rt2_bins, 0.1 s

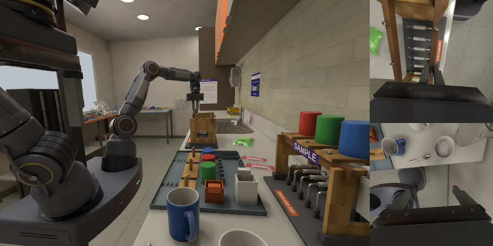R 260 -383 304, 0 0 -100, 0 -100 0, 110. L 382 588 208, -1 0 -100, -100 0 1, 11. Base. Camera 470 -573 341, -14 97 -18, 99 13 -3

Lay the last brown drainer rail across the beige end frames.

0 128 128 128 128 128 128 0 129 127 127 128 128 128 255 128 128 128
